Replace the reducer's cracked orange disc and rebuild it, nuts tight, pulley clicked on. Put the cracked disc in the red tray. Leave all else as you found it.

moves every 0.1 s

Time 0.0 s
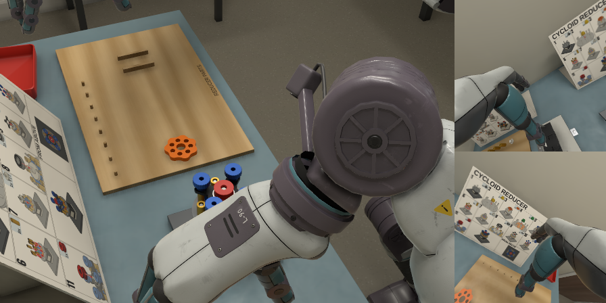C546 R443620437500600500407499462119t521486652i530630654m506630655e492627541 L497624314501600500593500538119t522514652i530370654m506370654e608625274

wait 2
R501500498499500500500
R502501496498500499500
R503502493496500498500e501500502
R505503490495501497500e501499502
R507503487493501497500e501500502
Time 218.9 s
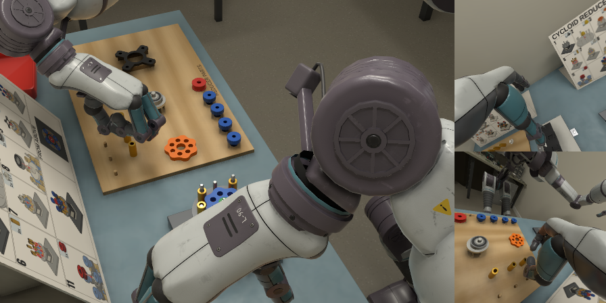C546 R461669421516599493591483462006t524539633i527577635m509555593e484612524 L497624314501600500593500538119t522514652i530370654m506370654e608625274

R525465468500503500500e497485490
R531468460500504500500e496485485
R533472458500505500500e496488484
R534480456500505499500e496490482
R535489454499505499500e495493478
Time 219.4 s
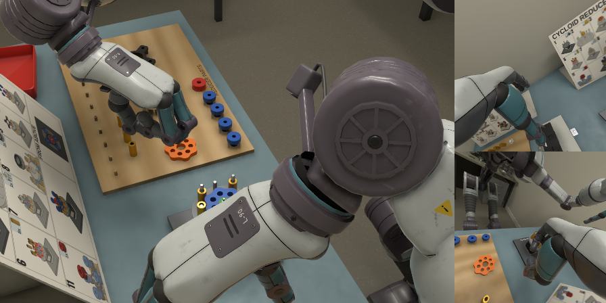C546 R477653402515599493588484455005t524540633i527577635m509555593e482605516 L497624314501600500593499538119t522514652i530370654m506370654e608625274

R534497455499505500500e495496477
R531502460499505500500e496499480
R524504470499504499500e497502485
R516503479e498502489
R508503489499501500500
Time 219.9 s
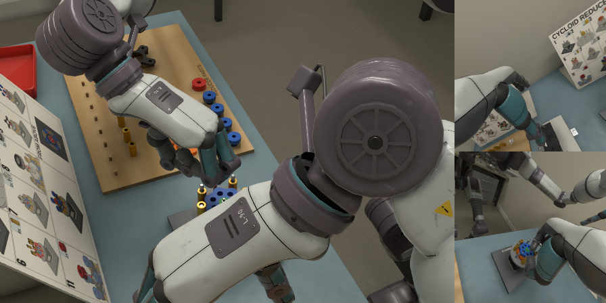C546 R491653383515599492585483449005t524540633i527577635m509555593e480603506 L497624314501600500593499538119t522514652i530370654m506370654e608625274

R502501496499501500500
R500501500
hold
R500501501
R500507500
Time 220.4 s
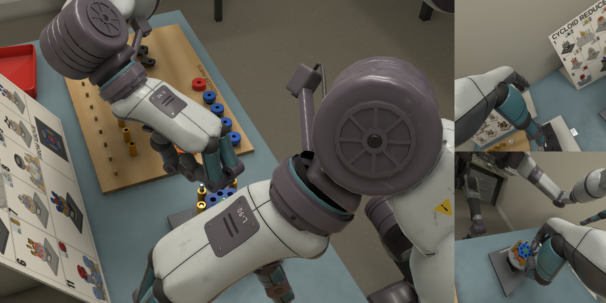C546 R491654382514599491584483449005t524540633i527577635m509555593e480604506 L497624314501600500593500538119t522514652i530370654m506370654e608625274

R500515500
R500518500
R500516500e500504501
R501512500e500503501
R501509500e500503501
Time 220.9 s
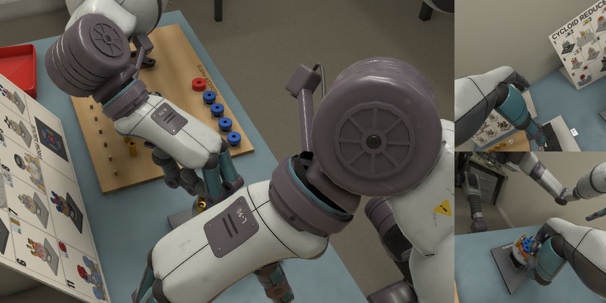C546 R492661382515598491584483449005t524540633i527577635m509555593e479607506 L497624314501600500593499538119t522514652i530370654m506370654e608625274

R500505500
hold
hold
Rt500504500i500496501
hold
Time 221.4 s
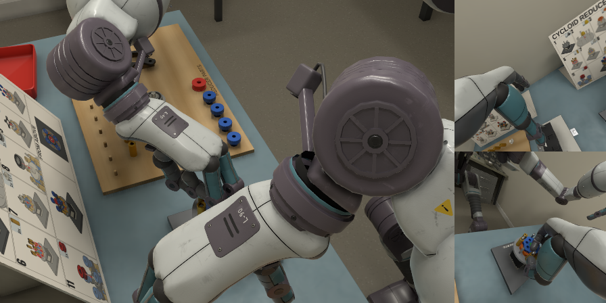C546 R492662382515598491584483449004t524540633i527575635m509555593e479608506 L497624314501600500593500538119t522514652i530370654m506370654e608625274

Rt500499500i500496501
Ri500496501
Rt500501499i500500501
Rt500505498i500499499m500500498
Rt501507498i501498498m500499496
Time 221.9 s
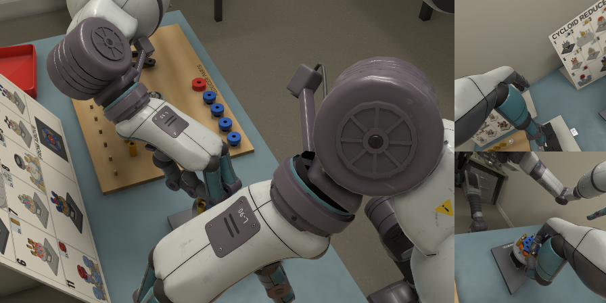C546 R492662382515599491584483449001t524541633i527571635m509555592e479608506 L497624314501600500593500538119t522514652i530370654m506370654e608625274

hold
R500501500i500496499m500500496
Ri500496499m500500496
Rm500500496
Rt501505498m500500496
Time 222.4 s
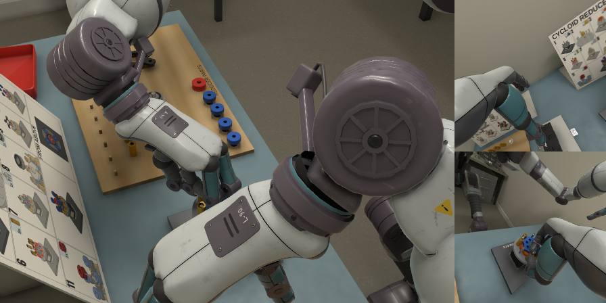C546 R492662382515599491584483449000t524542633i527571634m509554586e479608506 L497624314501600500593500538119t522514652i530370654m506370654e608625274

hold
Rm500500496
hold
R500498500m500501497
R500494500
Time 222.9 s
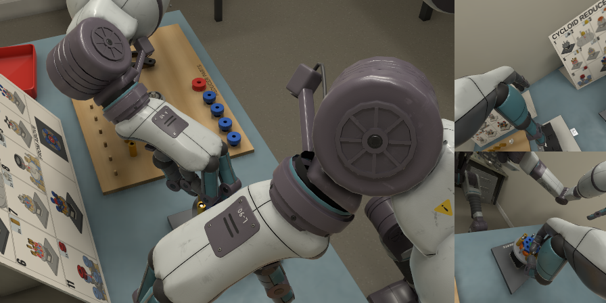C546 R492662382515599491584483449000t524542633i527571635m509554580e479608506 L497624314501600500593500538119t522514652i530370654m506370654e608625274

R500490500
R500489500
R500490500
R500491500
R500488500e501492501
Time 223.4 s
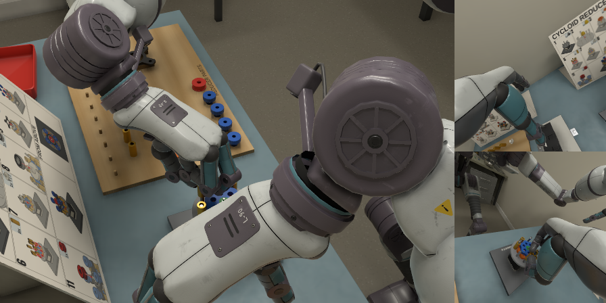C546 R491657382514599491584483449000t524542633i527571635m509555580e480606506 L497624314501600500593500538119t522514652i530370654m506370654e608625274

R500484500e501489501
R500483499
R501486500
R500491500
hold
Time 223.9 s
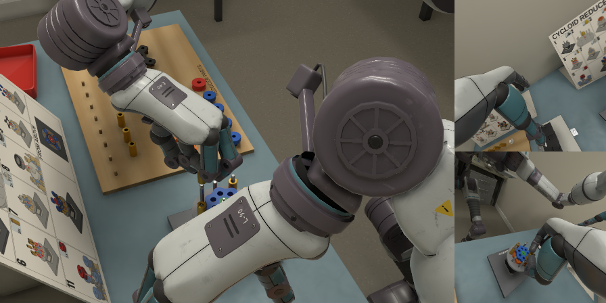C546 R492650382514599491584483449000t524543633i527571635m509555580e480602506 L497624314501600500593500538119t522514652i530370654m506370654e608625274

hold
R494499506500499500500
R488499513500498500500
R480498522500497500500e502501512
R474499529500496500500e503499515
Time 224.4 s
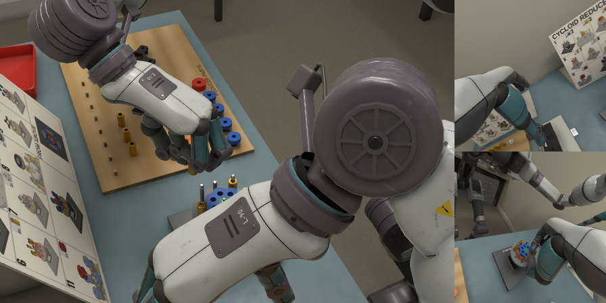C546 R488649386515599491585483450000t524543633i527571635m509555580e480603509 L497624314501600500593500538119t522514652i530370654m506370654e608625274

R467502537500495500500e503501516
R464508541501494500500t502506498i501496498m500501499e503506516
R464520540501494500500e502512513
R467532536501494500500e502516511
R473540529501495500500e502518509
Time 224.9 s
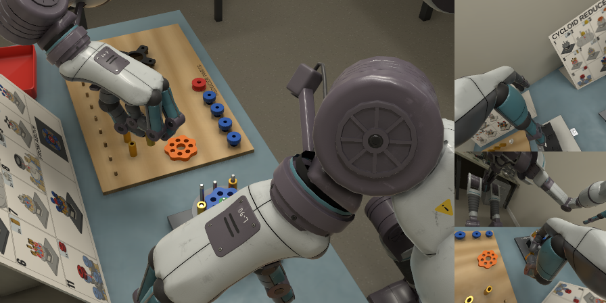C546 R470657407516598492590482460000t524543633i527571635m509556579e482607517 L497624314501600500593500538119t522514652i530370654m506370654e609625274

R480543522501497500500e501518505
R489540513501498500500e500516501
R496534505e500513499
R500524500
R501516500
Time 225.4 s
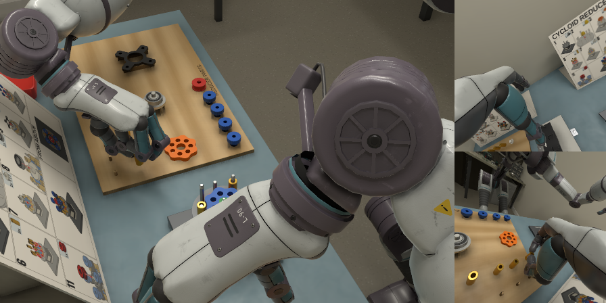C546 R464675413517598493591482462000t524543633i527571635m509556579e482615518 L497624314501600500593500538119t522514652i530370654m506370654e608625274

R500510500
R500508500500500501500t501504499i500497499
R500505500t500501500i500499500
Rt500499500i500501500
hold
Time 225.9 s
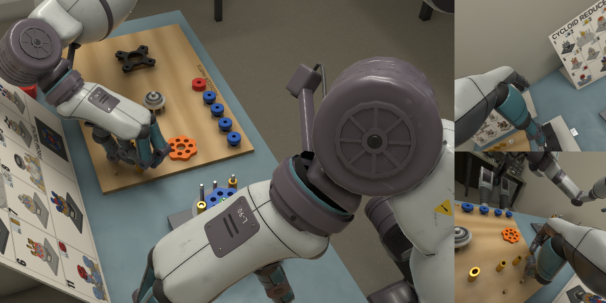C546 R464679413516599493591483462001t524542633i527572635m509556579e482617518 L497624314501600500593500538119t522514652i530370654m506370654e608625274

Rt500499500i500501500
Rt500499500
Rt501497500i500503500
Rt501496500
Rt500498500i499503500m500500501
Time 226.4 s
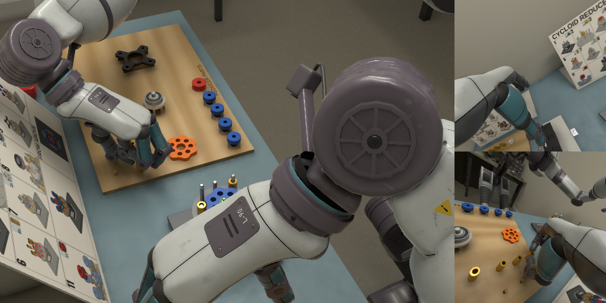C546 R464679413516599493591483462006t525539633i527575635m509556579e482617518 L497624314501600500593499538119t522514652i530370654m506370654e608625274

Ri499502500m500499506
Rm500498509
Rt500501500i500501500m500498509
Rm500500507
Rm500500505
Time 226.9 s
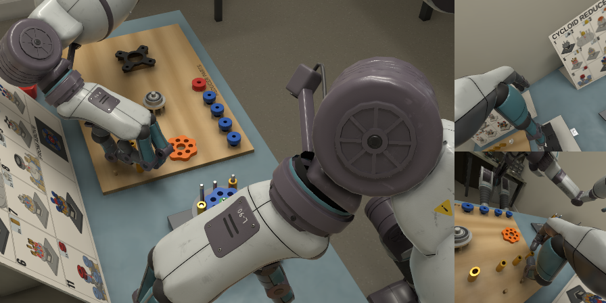C546 R464679413516599493591483462006t524539633i526577635m509554589e482617518 L497624314501600500593500538119t522514652i530370654m506370654e608625274

hold
hold
R500495500
R500489500
R500481499e500490501
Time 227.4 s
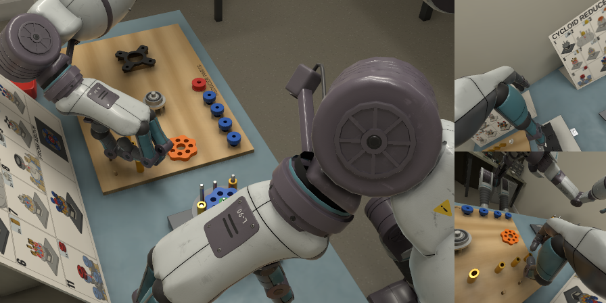C546 R464677413516599493591483462006t524539633i526577635m509554592e482616518 L497624314501600500593499538119t522514652i530370654m506370654e608625274

R501476498t500498500i500502500e500487500
R506469494500502500500t500495500i499506500e500484501
R512464488501504501500t500491500i499509500e501482502
R519464482501506502500t500489500i499510500e501483502
R523466477501507503500t500489502i499510501e501482500
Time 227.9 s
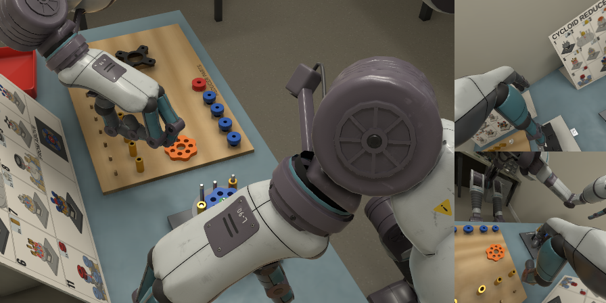C546 R470659408513599493589486456021t524529633i525587635m509554592e482608519 L497624314501600500593499538119t522514652i530370654m506370654e608625274

R528473474502508503500t498489507i498510506e500482496
R531480471502509503500t497492507i498508507e500483495
R533489469501510503500e499487492
R533496468501510503500e499488491
R534501467501510503500t499500501e498489486
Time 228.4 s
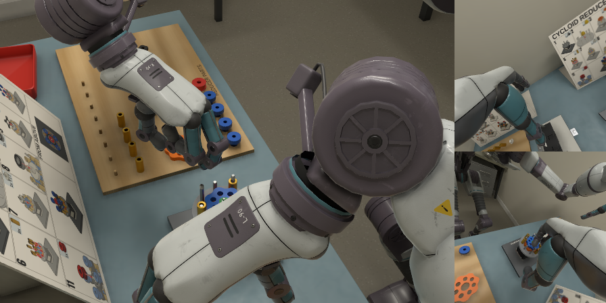C546 R484652394506600496582493443036t521519640i523597642m509554592e482599515 L497624314501600500593499538119t522514652i530370654m506370654e608625274

R533502468502510503500e498489485
R529503472502509502500t502500500e498490484
R524502477501508502500e499489487
R518502483500506502500e500490492
R512501489500504501500
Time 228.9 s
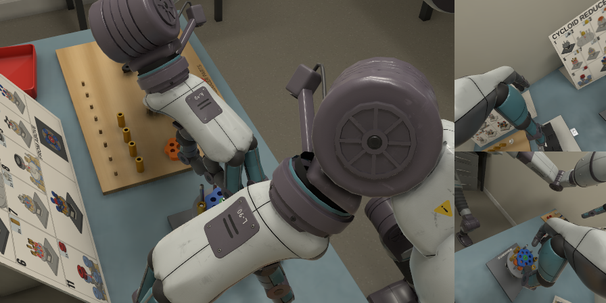C546 R499653380501600499572499431036t523519641i523597642m509554592e481593507 L497624314501600500593499538119t522514652i530370654m506370654e608625274

R506501495
hold
R500501500499500500500
hold
R500501500
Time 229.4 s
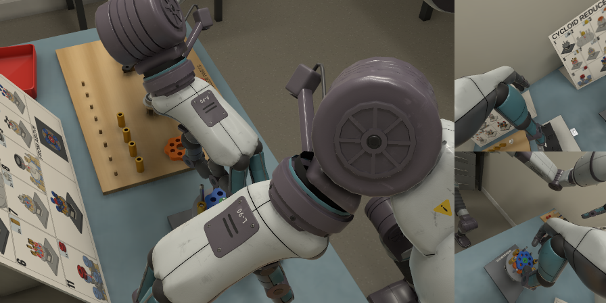C546 R500653379501600499572498430036t523519641i523597642m509554592e481593506 L497624314501600500593499538119t522514652i530370654m506370654e609625274

R499507500
R499514500
R500518500
R500517500
R500513500e499505498
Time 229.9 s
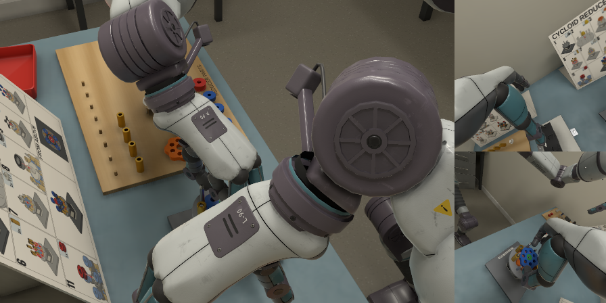C546 R499660379501600499572498430036t524519641i523597642m509554592e481597506 L497624314501600500593500538119t522514652i530370654m506370654e609625274

R500509500t500502497i500498497e500500500
R500506499t500505493i501495493
hold
R500503500t500504495i501496496
Rt500500502i500500501
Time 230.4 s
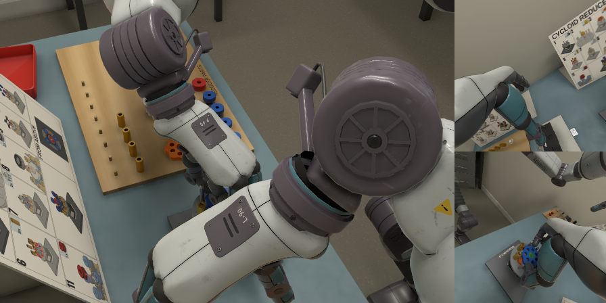C546 R499662379501600499572498430029t524523634i524592635m509554592e480597506 L497624314501600500593499538119t522514652i530370654m506370654e609625274

Rt499502503i500498501m500500499
Rm500500497
Rt500504499i501497498m500500496
Rm500500496
R500501500m500500497
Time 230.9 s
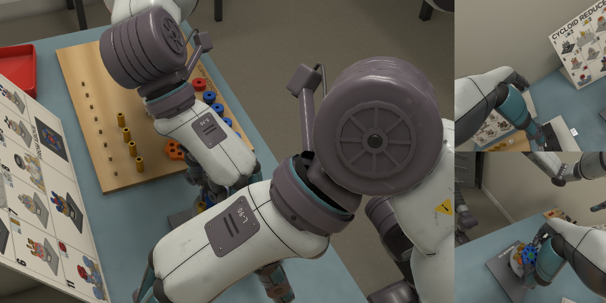C546 R499662379501600499572498430029t525523636i525591635m509554588e480597506 L497624314501600500593500538119t522514652i530370654m506370654e609625274

R500499500t500504497i500497499m500500497
R500497500
R500496500
R500496500
R500496499t500505498i501495499m500501498
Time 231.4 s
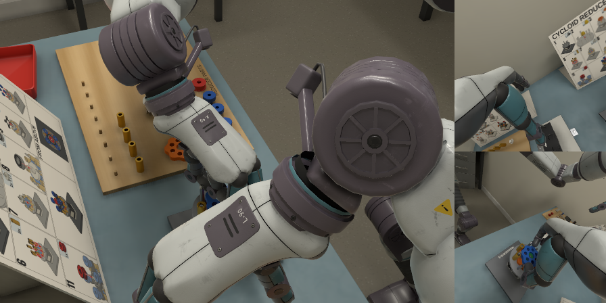C546 R499661379501600499572498430029t525524634i525592635m509554585e481597506 L497624314501600500593500538119t522514652i530370654m506370654e609625274

R500495499
R500492500t500506498i501494498m500501497
R501488500
R500483500t500507498i501492498m500500497
R500481500e501489499
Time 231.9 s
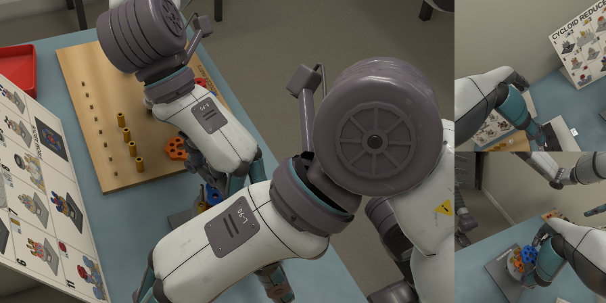C546 R499655379501600498572498430029t525524634i525592635m509555581e481595506 L497624314501600500593500538119t522514652i530370654m506370654e609625274

R500487500m500500497
hold
hold
hold
R494500509
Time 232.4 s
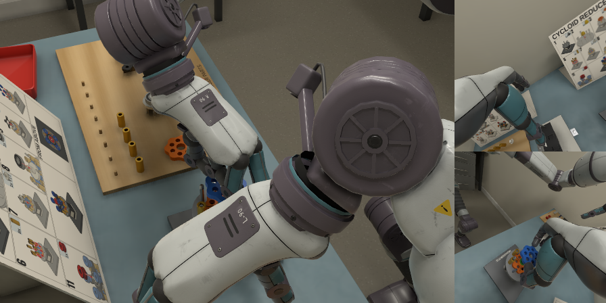C546 R499652379501600499572498430029t525524634i525592636m509555579e481593506 L497624314501600500593500538119t522514652i530370654m506370654e608625274

R487499520500501500500
R478498534500502500500e506502533
R472498545500502500500e510502541
R467498552500502500500e512505545
R466500555500503499500e514507545
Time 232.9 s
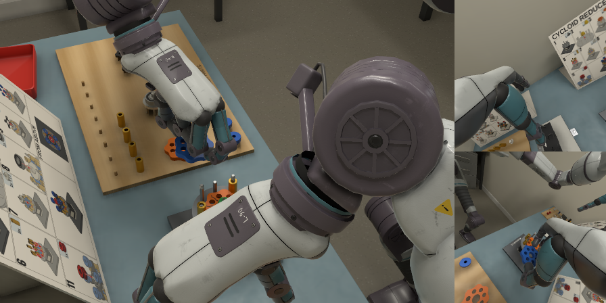C546 R488652397501600498570498428029t525524634i525592636m509555579e485595524 L497624314501600500593500538119t522514652i530370654m506370654e608625274

R464504555501503500500e515510543
R464508555501503500500e516511541
R466514554501503500500e516512537
R466515554e516509533
R466516554501502500500e516509530
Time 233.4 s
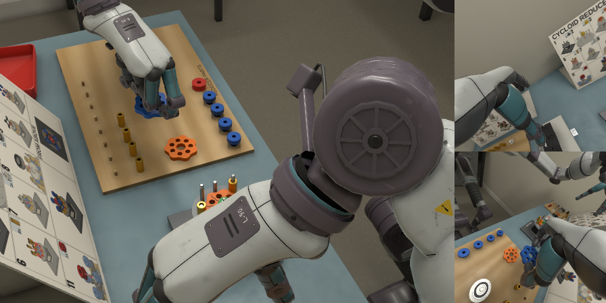C546 R468657429501600498566498425029t525524634i525592636m509555579e493601545 L497624314501600500593500538119t522514652i530370654m506370654e609625274

R466516554501503500500e515511527
R465517554501503500500e515510525
R465518554501503500500e514509522
R466517553e513507519
R469521549501502500500e509508513
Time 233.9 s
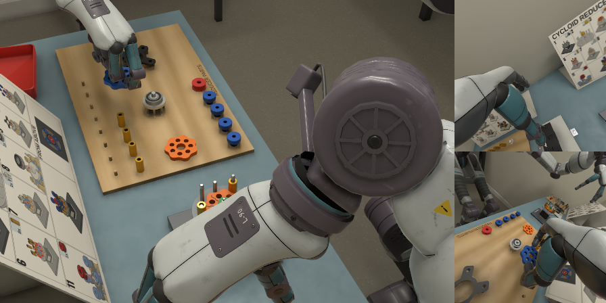C546 R450666457501600497562497422029t525524634i525592636m509555579e501606558 L497624314501600500593500538119t522514652i530370654m506370654e608625274

R478529533
R489535515502501501500
R497531504
R499519500501500501500
R500511500
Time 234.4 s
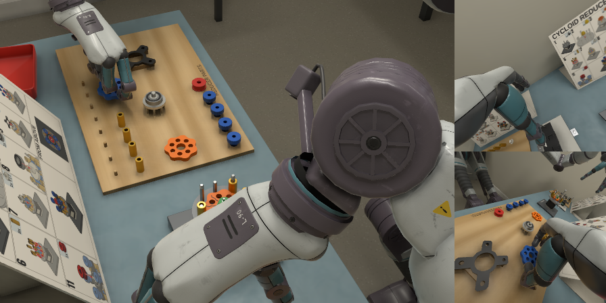C546 R445680463501600499561498421029t525524634i525592636m509555579e502611560 L497624314501600500593499538119t522514652i530370654m506370654e609625274

R501508500t500505499i501494498
Rt500502500i500498500
R500500499t500500501i500500501
R500496499t500499502i500501502
R500496500t499499502i499501502
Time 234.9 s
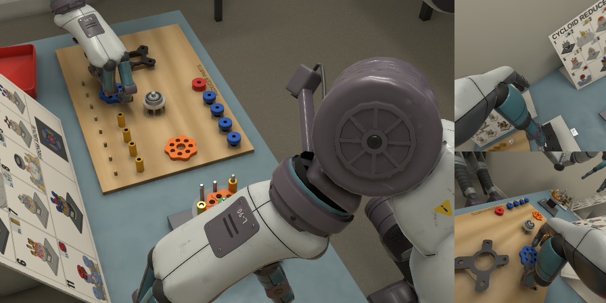C546 R446680463501600499561499421030t524524636i525593637m509555579e502612560 L497624314501600500593499538119t522514652i530370654m506370654e609625274

Rt499497504i499503504m500499503
R500499500t498497504i499503504m500500507
Rm500498509
Rt499499501m500499509
R500499500m499500507
